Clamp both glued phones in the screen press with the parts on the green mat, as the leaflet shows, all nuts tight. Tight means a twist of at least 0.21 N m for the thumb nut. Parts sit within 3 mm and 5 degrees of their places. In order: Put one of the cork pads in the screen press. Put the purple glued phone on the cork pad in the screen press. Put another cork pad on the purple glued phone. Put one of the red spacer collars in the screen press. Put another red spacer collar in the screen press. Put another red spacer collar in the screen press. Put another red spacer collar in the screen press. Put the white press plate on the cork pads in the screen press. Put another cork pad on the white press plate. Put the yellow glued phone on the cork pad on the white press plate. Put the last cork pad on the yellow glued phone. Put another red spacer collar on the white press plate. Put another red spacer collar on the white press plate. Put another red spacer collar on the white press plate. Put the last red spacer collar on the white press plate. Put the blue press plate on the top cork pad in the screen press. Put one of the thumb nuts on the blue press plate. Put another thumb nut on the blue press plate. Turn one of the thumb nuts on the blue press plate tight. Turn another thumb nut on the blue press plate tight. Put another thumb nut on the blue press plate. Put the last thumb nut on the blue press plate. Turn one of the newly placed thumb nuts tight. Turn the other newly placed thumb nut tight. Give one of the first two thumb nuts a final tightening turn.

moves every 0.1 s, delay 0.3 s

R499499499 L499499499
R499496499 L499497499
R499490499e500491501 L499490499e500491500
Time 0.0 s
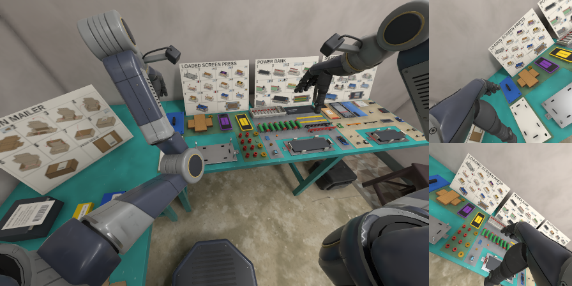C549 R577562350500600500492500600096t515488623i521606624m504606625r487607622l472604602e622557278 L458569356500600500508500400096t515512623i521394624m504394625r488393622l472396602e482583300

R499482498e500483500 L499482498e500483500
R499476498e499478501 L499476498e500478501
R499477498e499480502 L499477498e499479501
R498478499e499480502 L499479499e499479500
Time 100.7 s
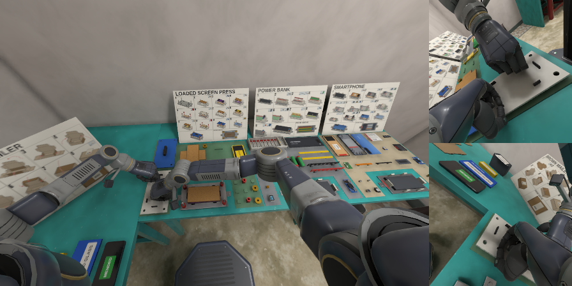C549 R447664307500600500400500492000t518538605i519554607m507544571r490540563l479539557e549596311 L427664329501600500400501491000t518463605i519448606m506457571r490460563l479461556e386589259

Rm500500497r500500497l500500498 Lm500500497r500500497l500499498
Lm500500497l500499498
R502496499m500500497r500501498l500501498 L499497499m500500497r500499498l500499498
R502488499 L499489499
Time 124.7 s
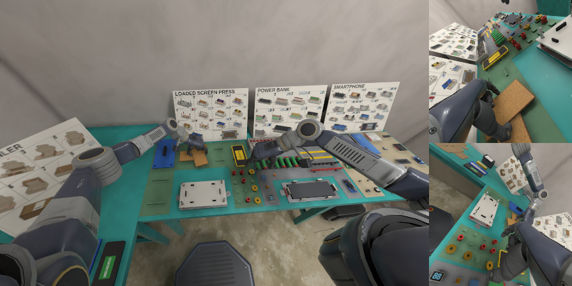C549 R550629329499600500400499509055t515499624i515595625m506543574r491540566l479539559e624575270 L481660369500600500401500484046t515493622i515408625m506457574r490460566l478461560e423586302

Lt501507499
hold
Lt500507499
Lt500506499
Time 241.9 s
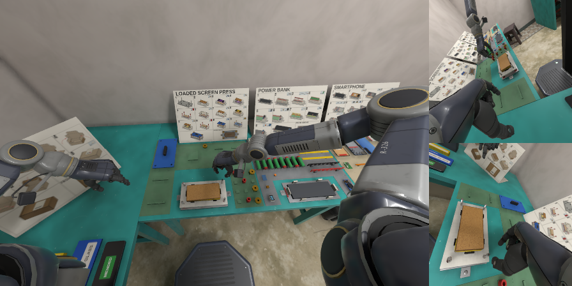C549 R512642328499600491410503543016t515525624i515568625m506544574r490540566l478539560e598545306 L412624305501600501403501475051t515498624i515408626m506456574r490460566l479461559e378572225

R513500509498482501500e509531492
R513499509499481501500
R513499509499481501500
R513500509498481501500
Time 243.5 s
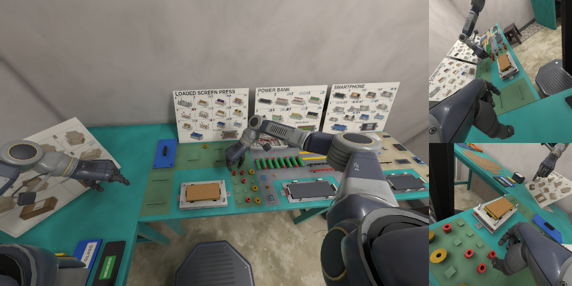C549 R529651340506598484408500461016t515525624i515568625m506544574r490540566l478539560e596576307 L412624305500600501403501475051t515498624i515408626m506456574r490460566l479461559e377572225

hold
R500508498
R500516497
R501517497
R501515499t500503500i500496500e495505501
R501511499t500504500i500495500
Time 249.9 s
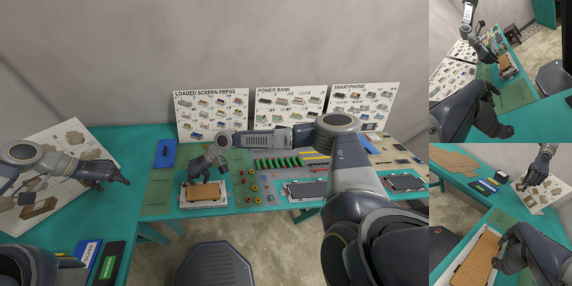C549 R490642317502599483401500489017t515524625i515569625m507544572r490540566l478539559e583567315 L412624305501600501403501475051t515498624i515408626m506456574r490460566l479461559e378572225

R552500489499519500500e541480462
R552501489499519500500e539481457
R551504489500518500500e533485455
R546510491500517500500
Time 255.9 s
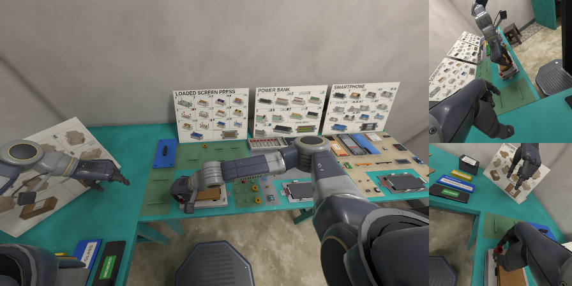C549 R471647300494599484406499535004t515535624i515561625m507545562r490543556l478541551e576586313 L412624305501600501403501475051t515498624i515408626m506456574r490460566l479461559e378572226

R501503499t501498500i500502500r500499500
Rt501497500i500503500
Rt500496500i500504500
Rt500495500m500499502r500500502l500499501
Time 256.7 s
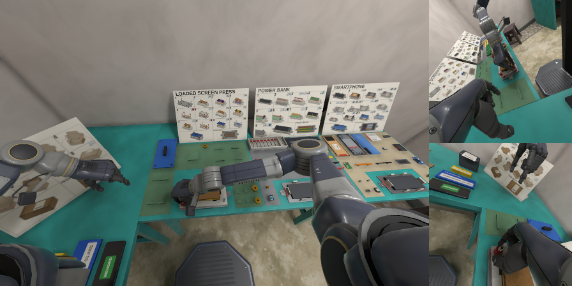C549 R471653299494599484406500535012t515528624i515567625m507544564r490542557l478541551e575589312 L412624305501600501403501475051t515498624i515408626m506456574r490460566l479461559e378572225

R519476507t500498500i500501500m500500502r500499504l500500504
R531483513m500500502r500500502
R541493516r500500502l500500503e539479489
R546498518m500500502e541477485
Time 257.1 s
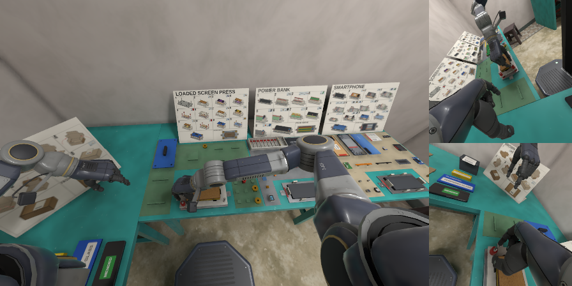C549 R474645301494599484406499534014t515526624i515568625m506543571r490541563l479540556e578585313 L412624305501600501403501475051t515498624i515408626m506456574r490460566l479461559e378572225

R547499519m500501502e540478481
R547500519e536481478
R547500520e534485475
R547500520
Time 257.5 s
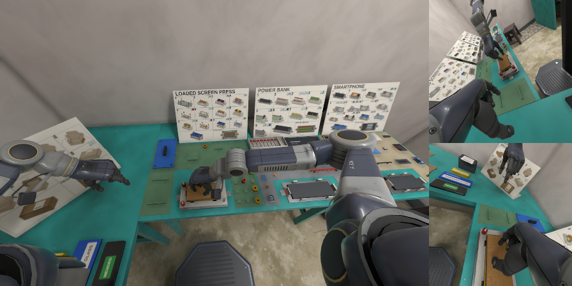C549 R491642308493599484406499534016t515525624i515569625m506543573r490540565l478539559e594575308 L412624305501600501403501475051t515498624i515408626m506456574r490460566l479461559e377572225

R547501520
R546504519
R546508519e519508472
R543513518500500499500e514510476
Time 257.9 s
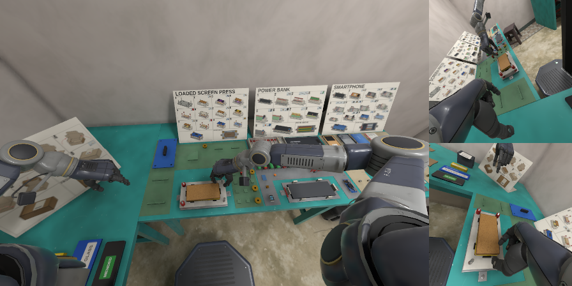C549 R512642318494598484406499534016t515525624i515569625m506543574r490540566l478539559e610569297 L412624305501600501403501475051t515498624i515408626m506456574r490460566l479461559e377572225

R539515516e508514481
R529513512e504513487
R519510507e502507493
R510506503
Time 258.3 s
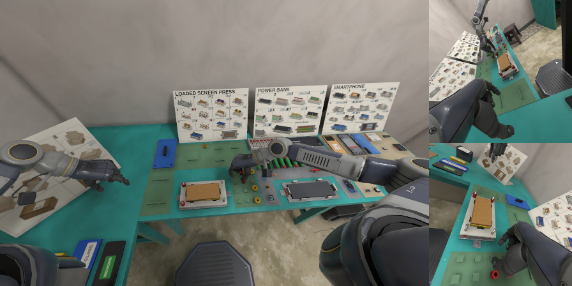C549 R532647326494598484406500535016t515525624i515569625m506543574r490540566l478539559e618573284 L412624305500600501403501475051t515498624i515408626m506456574r490460566l479461559e377572226

R506503502
R503501501
hold
hold
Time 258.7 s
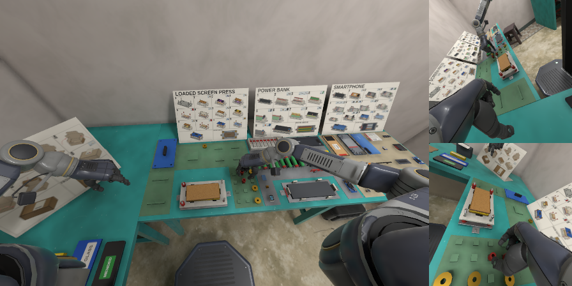C549 R539650329494598483406500534016t515525624i515569625m506543574r490540566l478539559e620577279 L412624305500600501403501475051t515498624i515408626m506456574r490460566l479461559e377572226

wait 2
R500508498
R500516497
R500517497
R501515498t500503500i500497500
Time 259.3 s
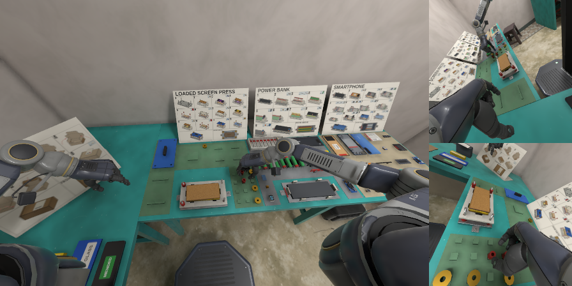C549 R540651330494598484406500534016t515525624i515569625m506543574r490540566l478539559e620578279 L412624305500600501403501475051t515498624i515408626m506456574r490460566l479461559e377572226

R501512498t500504501i500496501
R500507499t500504500i500497500m500500499
Rt500501500m500500501
Rt500504500i500495500
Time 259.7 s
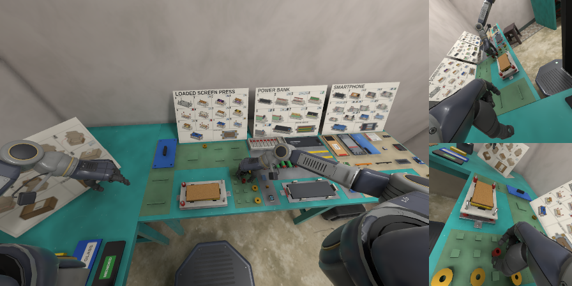C549 R540658329494598483406500534014t515526624i515568625m506543574r490540566l478539559e619582279 L412624305500600501403501475051t515498624i515408626m506456574r490460566l479461559e377572226

Ri500496500m500500501
Ri500496500
R501500499i500497499m500500499
Rt500506498i501493498m500500498r500500499l501500499
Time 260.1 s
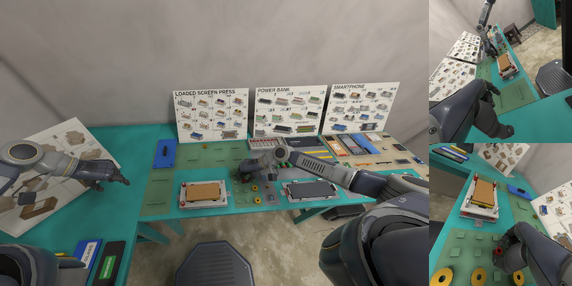C549 R539660329494598483406500534009t515530624i516563626m506543575r490540566l478539559e618584279 L412624305500600501403501475051t515498624i515408626m506456574r490460566l479461559e377572226

R500498499t501510497i502489497m500500497r500500497l501500497e500497502
R497490499t501511497m500500497e501492504
R493480498i501490497m500500497r500500497e502487505
R482473496m500500497r500500497l500500498e501482510
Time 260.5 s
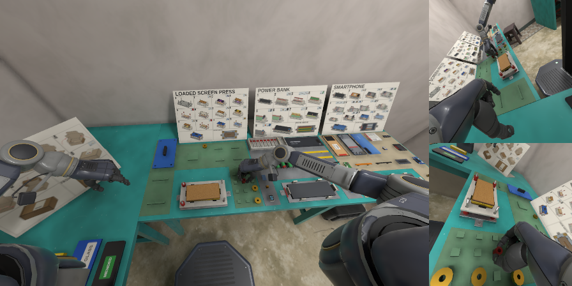C549 R540660329494598483406500534005t515532624i516560625m507543573r490540565l479539559e618584278 L412624305500600501403501475051t515498624i515408626m506456574r490460566l479461559e377572226

R473469494m500500497l500500498e497481516
R472471493m500500497r500500497l500501498e495482517
R476476494e494484516
R482485496t500509497i501492497m500500497r500501497l500501498e494489513
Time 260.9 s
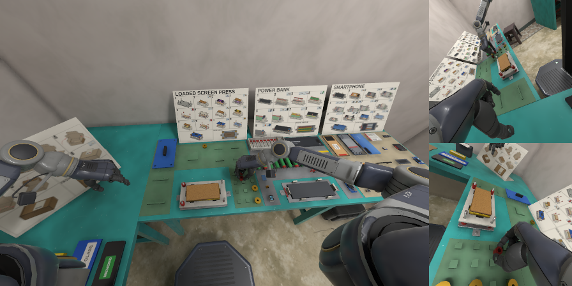C549 R534650328494598484406500534004t515533624i516560625m507544570r491540561l479539555e618578281 L412624305500600501403501475051t515498624i515408626m506456574r490460566l479461559e377572226

R485492496m500500497l500501498e494496510
R480497495500500501500i501492498m500500497l500501498e490497514
R473499494t501509497i501491497m500501497r499501499
R476502495t502510497i502490497r499501499l500501499
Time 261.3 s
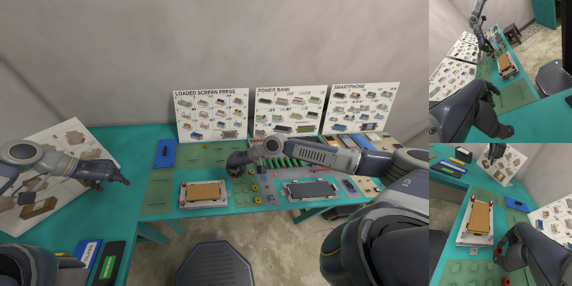C549 R524642326495599484406501534004t515533624i516560625m507544566r491541558l479541553e616571288 L412624305500600501403501475051t515498624i515408626m506456574r490460566l479461559e377572226

R484504496i502489496
R492505498r500501499
R498504498
R501502499
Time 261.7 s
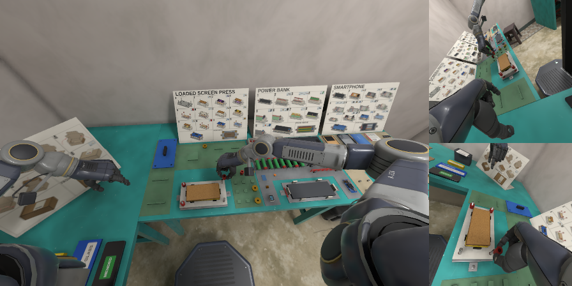C549 R514642324494598483406500534004t515533624i516560625m507545563r490542557l478542551e611570295 L412624305500600500403501475051t515498624i515408626m506456574r490460566l479461559e378572225

hold
hold
hold
hold
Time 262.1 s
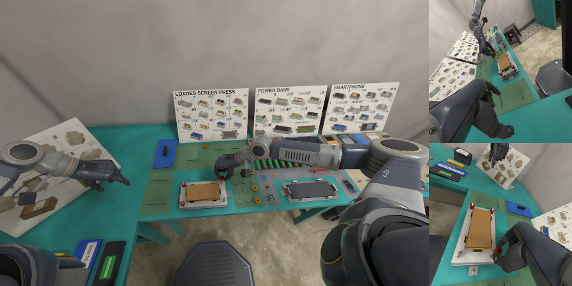C549 R512644324494598484406500534004t516533624i516559625m507545563r490542556l478542551e609571297 L412624305500600501403501475051t515498624i515408626m506456574r490460566l479461559e377572225

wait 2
R500507499
R500514499500500501500
R501517499e497510500
R501517499t500508498i501492498
R501513499t500503499i500497499
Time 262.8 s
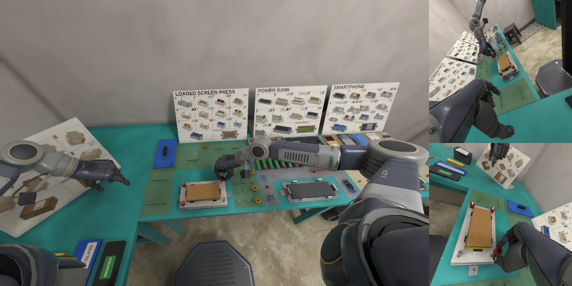C549 R512646324494598484406500534004t516533624i516559625m507545563r490542556l478542551e609572297 L412624305500600501403501475051t515498624i515408626m506456574r490460566l479461559e377572226

R501508499t500499500i500501500
R500503499t500498500i500502500
Rt500497500i500503500
R501500499t500496500i500504500
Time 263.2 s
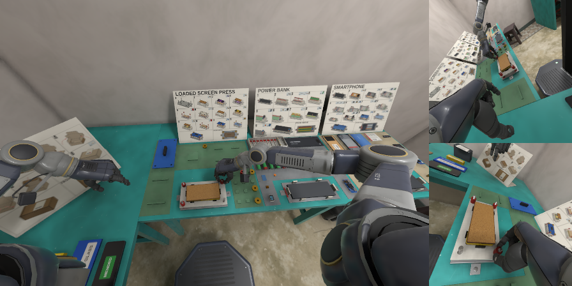C549 R513653324493598483406499534005t515532624i516560625m507545563r490542556l478542551e608576296 L412624305500600501403501475051t515498624i515408626m506456574r490460566l479461559e377572225

Rt500496500i500505500m500499505r500500503l501498503
Rt500497500m500499504r500499504l500499503
R501498500t500498500i499503500m500500506r500498507l500499504
R501491500m499500506r500500504l500499502
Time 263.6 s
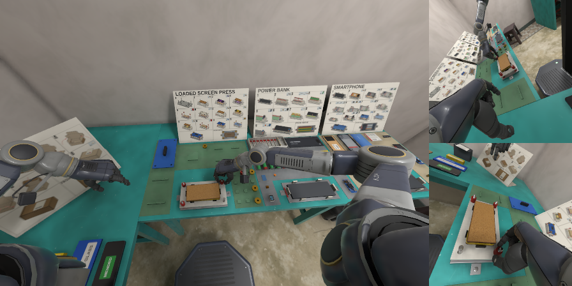C549 R512653324493598484406499534011t515528624i516564625m507545563r490542556l478542551e608577296 L412624305500600501403501475051t515498624i515408626m506456574r490460566l479461559e377572225

R501484500m499500506r500500504l501498504
R504478501500497500500m500499504r500500502
R509476504500493500500t500499500i500501500m500500502r500500502
R514483508500488500500m500500502r500500502l500500502
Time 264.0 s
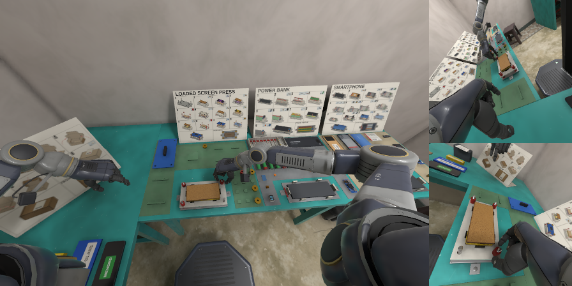C549 R513651324493598484406499534015t515526624i515568625m506544571r490541563l478540555e608576296 L412624305500600501403501475051t515498624i515408626m506456574r490460566l479461559e377572225

R518493511500485499500r500499501e499504500
R520499512500484500500r500499501e497505502
R521501512500483500500i500499500
R521504512500482500500
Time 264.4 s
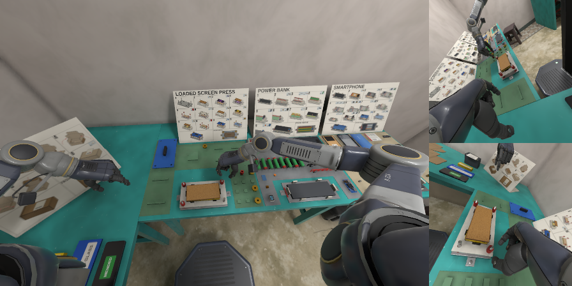C549 R517643327496598483402499521016t515525624i515569625m506543574r490541565l479539559e610574295 L412624305500600501403501475051t515498624i515408626m506456574r490460566l479461559e377572226

R520507512500482500500
R520510511500483500500
R520511512500483499500
R519512511501484499500e486501513
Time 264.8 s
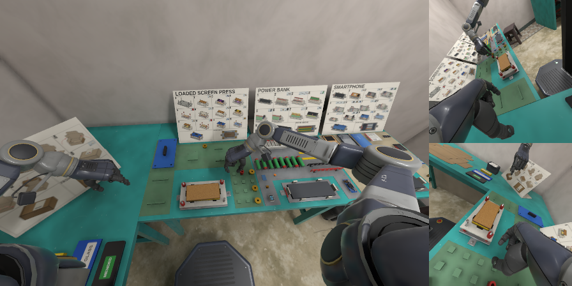C549 R526644333500598482400499495016t515525624i515569625m506543574r490540566l479539559e609577296 L412624305500600501403501475051t515498624i515408626m506456574r490460566l479461559e377572225

R516510509501486500500
R513507507500490500500
R508505504500493500500
R505503502501496499500
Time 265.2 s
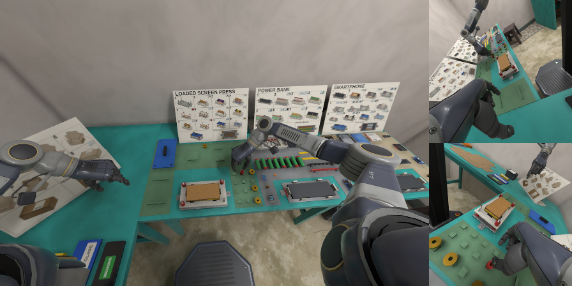C549 R535649338505598483404500471016t515525624i515569625m506543574r490540566l479539559e603579300 L412624305500600501403501475051t515498624i515408626m506456574r490460566l479461559e377572225

R503502501501498499500
R502501500500499500500
R501500499
hold
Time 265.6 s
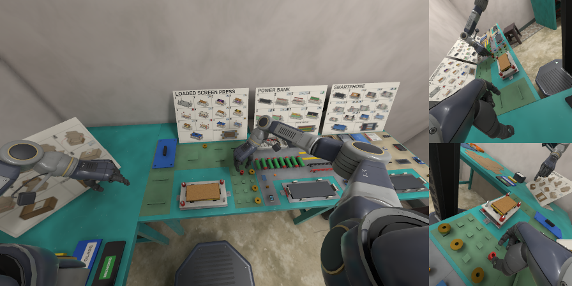C549 R538651340507599484408500462016t515525624i515569625m506543574r490540566l479539559e600580302 L412624305500600501403501475051t515498624i515408626m506456574r490460566l479461559e377572225

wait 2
R501507499
R501515498
R501517498
R501514499t500502500i500496500
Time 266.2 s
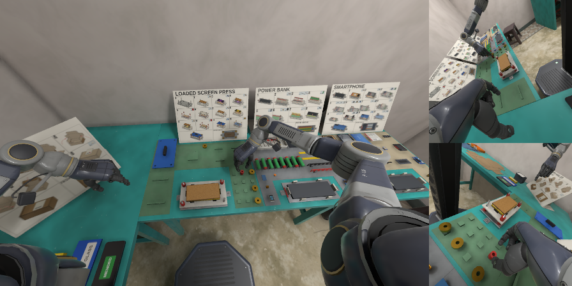C549 R538651340506598484408500461016t515525624i515569625m506543574r490540566l479539559e600580302 L412624305500600501403501475051t515498624i515408626m506456574r490460566l479461559e377572225

R500510499t500503500i500495500e496502502
R500506499i500495500
Rt500503501i500495500
Rt500503501i500496500
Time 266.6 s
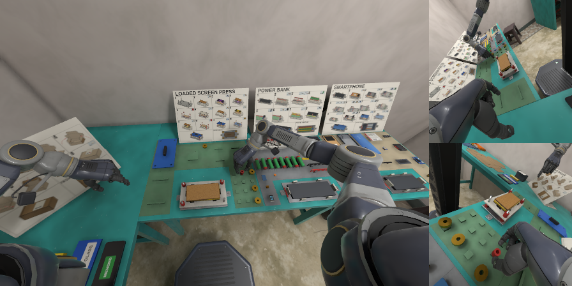C549 R539658340506598484408500461015t515526624i515568625m506543574r490540566l479539559e598584302 L412624305500600501403501475051t515498624i515408626m506456574r490460566l479461559e377572225

Rt500503500i500497500
Ri500498499
Rt500506498i501493498m500500498r500500499l500500499
Rt501510497i502489497m500500497r500500497l501500497
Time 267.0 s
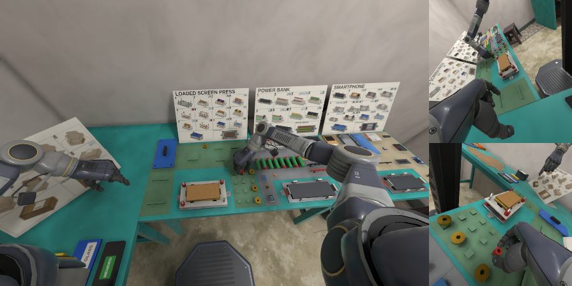C549 R539659340506598484408500461008t515529625i515562626m506543574r490540566l479539559e598584302 L412624305500600501403501475051t515498624i515408626m506456574r490460566l479461559e377572225

R500498499t501511497i502489497m500500497
R499490497m500500497r500500497l501501497
R497480493m500500497r500500497l501500497
R491474483m500500497l500500498
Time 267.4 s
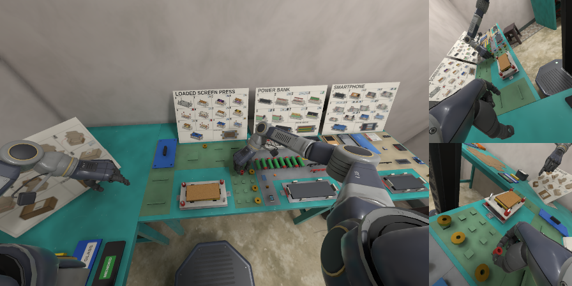C549 R539659340506598484408500461005t515532624i516559625m506543573r490540565l479539558e598584302 L412624305500600501403501475051t515498624i515408626m506456574r490460566l479461559e377572225

R484472473m500500497r500500497l500500498e513485495
R479474466
R476478462m500500497r500501497l500501498
R474483459
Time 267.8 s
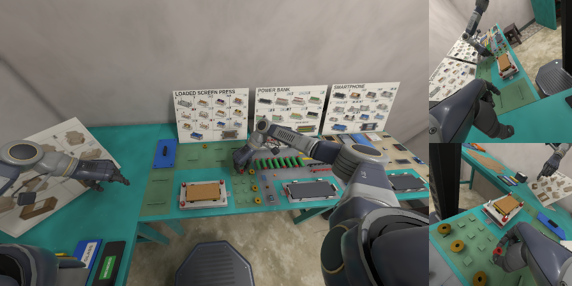C549 R536652336507599484408500461004t515532624i516559625m506544569r490540561l479539555e601581301 L412624305500600500403501475051t515498624i515408626m506456574r490460566l479461559e377572225

R473489458m500500497l500501498e502497499
R474495459m500500497r499501498e499497502
R477498463e496499504
R482501472
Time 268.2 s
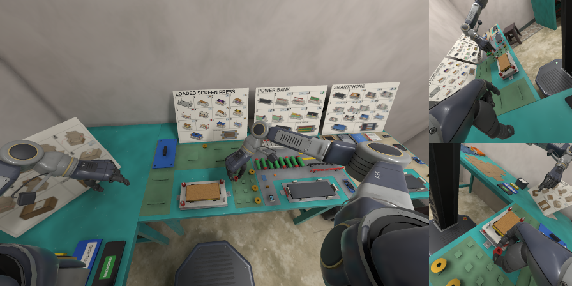C549 R526642320507599484408500461004t515532624i516559625m506544566r490541558l479540553e606577298 L412624305501600501403501475051t515498624i515408626m506456574r490460566l479461559e377572225

R489504482i501491497m500501499r500502499l500501499
R495505491
R499504496
R501503498
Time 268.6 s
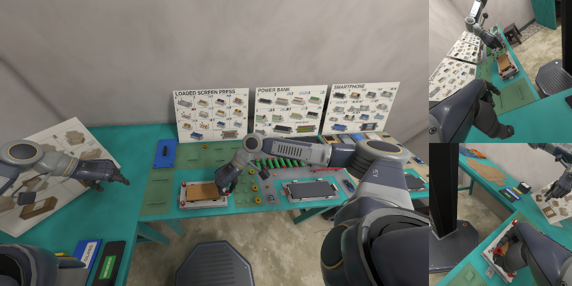C549 R515641305507599484408500461004t515532624i516559625m507544563r490541556l478541551e605576300 L412624305501600501403501475051t515498624i515408626m506456574r490460566l479461559e378572226

hold
hold
hold
hold
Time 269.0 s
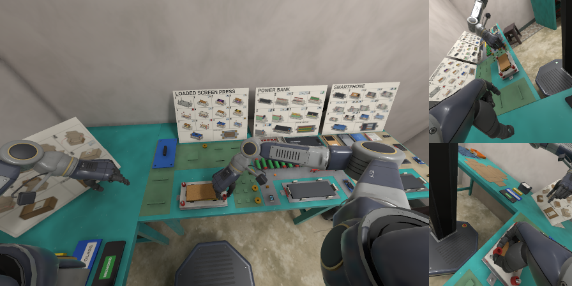C549 R514643303507598484408500461005t515532624i516559625m507545562r490543556l478542550e604577300 L412624305500600501403501475051t515498624i515408626m506456574r490460566l479461559e377572225

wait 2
R501506500
R501513501
R501517500
R500518499t501508498i501493498
R500514499t500503499i500498499e497504501
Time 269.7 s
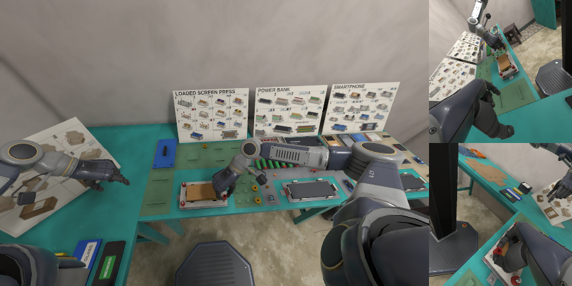C549 R514644303507599484408500461005t515532624i516559625m507545562r490543556l478542550e604578299 L412624305500600501403501475051t515498624i515408626m506456574r490460566l479461559e377572226

R501508499500500500500t500499500i500501500e498501501
Rt500498500i500502500
Rt500497500i500503500
Rt500496500i500504500
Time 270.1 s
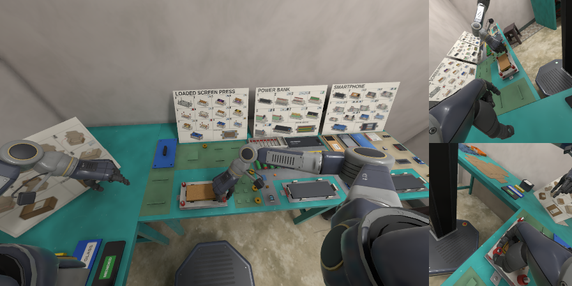C549 R514652303506598484408500461005t515532624i516559625m507545562r490543556l478542550e603582299 L412624305500600501403501475051t515498624i515408626m506456574r490460566l479461559e377572225

Rt500496500i499506500m500499505r500498504l500499503
Rm500499504
R500499499i499503500m500499507r500498507l501498506 L501499500
R501492499i500502500r500500504l500499503 L503501505500497500500
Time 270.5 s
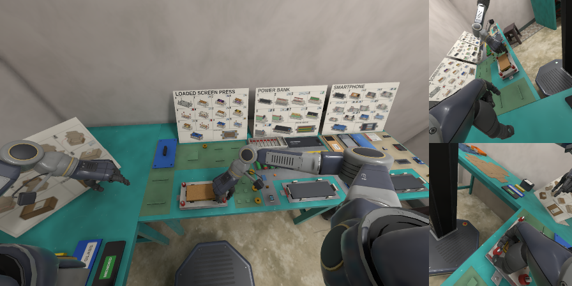C549 R514653303507598484408500461010t515528624i516563625m507545562r490543556l478542550e603582299 L412624305500600501403501475051t515498624i515408626m506456574r490460566l479461559e377572225

R502483500i500501500r500500502l501498503 L505504511500492500500
R507475504501502500500m500500502r500500502l501499503 L507507519500488500500
R513471508502505501500m500500502e515482492 L509509526500485500500
R524476515503509501500m500500502r500500502 L511510529500482500500
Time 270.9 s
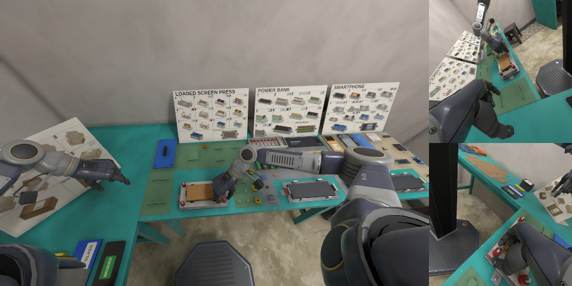C549 R514651303507598484408500461015t515526624i515568625m507543569r490541562l478540556e603582299 L412624306501600500404501473051t515498624i515408626m506456574r490460566l479461559e377573226

R532482521504512501500m500500502r500500502l500500501 L511511530501481500500e499500517
R537485523504514501500m500500502 L511511531501481500500e499499519
R539485525505514500500r500499501 L511510531501481501500
R539485526505514500500m499501502e519489472 L511511530501481500500
